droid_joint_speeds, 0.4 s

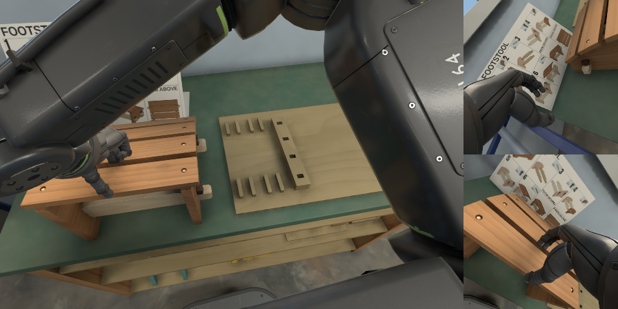R joints 124 -8 -102 107 89 -81 118, 374 126 945, -7 -1 -100, 99 -8 -7, 55, tips 12 4 105, 20 71 105, 5 72 105, -9 36 47, -18 35 43. L joints 102 71 -95 74 118 -69 -45, 560 416 950, 0 0 -100, -71 71 0, 42, tips 12 -12 104, 20 -67 105, 6 -67 105, -8 -34 55, -18 -33 50. Torso joints 608. Base. Head -13 53. Camera 137 -25 1270, 57 -13 -81, -22 -98 0

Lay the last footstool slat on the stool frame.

[0.27, 0.48, -0.12, 0.28, 0.30, 0.21, -0.30, 0.20, 0.000, -0.005, 0.000, 0.000, 0.012, 0.001, 0.000, 0.011, 0.001, 0.001, -0.003, 0.014, 0.000, -0.005, 0.010, 0.00, 0.00, 0.00, 0.00, 0.00, 0.00, 0.00, 0.47, 0.000, 0.000, 0.000, 0.000, 0.000, 0.000, 0.000, 0.000, 0.000, 0.000, 0.000, 0.000, 0.000, 0.000, 0.000, 0.000, 0.000, 0.000, 0.000, 0.00, 0.00]
